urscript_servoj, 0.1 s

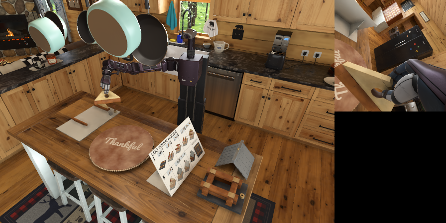R joints 82 57 -43 54 84 -74 -50, 591 -441 1306, 34 -15 -93, 80 57 20, 10, tips 13 30 105, 19 52 105, 5 52 105, -9 36 47, -18 35 43. Torso joints 825. Base. Camera 1644 420 2043, -76 -29 -58, -35 94 -1
servoj([1.4346, 0.9974, -0.7483, 0.9462, 1.4586, -1.2849, -0.8683])
rq_move(224)
set_thumb([0.013, 0.030, 0.105])
set_index([0.019, 0.052, 0.105])
set_middle([0.005, 0.052, 0.105])
set_ring([-0.009, 0.036, 0.047])
set_little([-0.018, 0.035, 0.043])
set_torso([0.825])
set_base([0.000, 0.000, 0.0000])

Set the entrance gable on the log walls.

servoj([1.4234, 1.0209, -0.7369, 0.9558, 1.4736, -1.2816, -0.8753])
rq_move(255)
set_thumb([0.014, 0.041, 0.101])
set_index([0.019, 0.047, 0.104])
set_middle([0.005, 0.047, 0.103])
set_base([-0.005, 0.042, 0.0985])
